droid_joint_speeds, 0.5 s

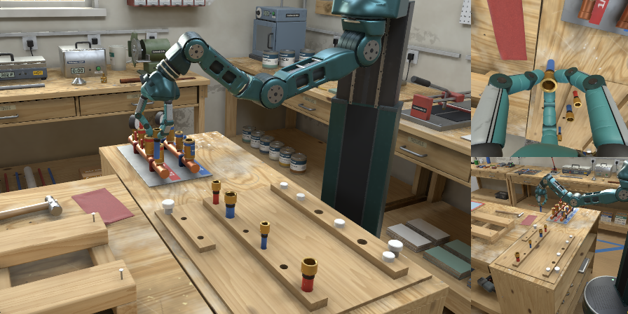R joints 32 66 61 -13 -83 -165, 613 -366 202, 8 -8 -99, -63 77 -11, 17, tips 0 -17 151, 14 8 151, -15 9 151. Torso joints 625. Base. Camera 1510 380 594, -81 -46 -37, -50 87 3

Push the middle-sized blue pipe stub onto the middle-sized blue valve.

[0.35, -0.01, 0.16, -0.03, -0.16, 0.00, 0.80, 0.000, 0.000, 0.000, 0.000, 0.000, 0.000, 0.000, 0.000, 0.000, 0.000, 0.000, 0.000, 0.000]
